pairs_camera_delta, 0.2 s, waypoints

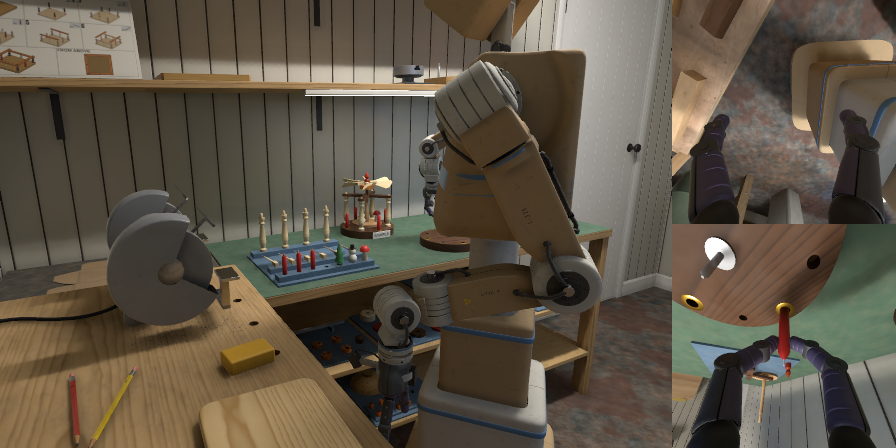R 397 -33 1741, 25 74 63, -89 -9 45, 7, tips 0 -12 145, 0 12 146. L 105 372 810, 2 97 24, 40 -23 89, 126, tips 0 75 146, 0 -74 147. Base. Camera 1263, -1 -97 -24

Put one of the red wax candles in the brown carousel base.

R: position x=+1 y=+4 z=+1 rotation rx=+0.0 ry=+0.0 rz=+0.1 grip=-7 thumb thumb_x=+0 thumb_y=+22 thumb_z=-11 index index_x=+0 index_y=-33 index_z=-19 | L: position x=+0 y=+0 z=+0 rotation rx=+0.1 ry=+0.0 rz=+0.1 | base forward=+0 left=+0 turn_left=+0.0
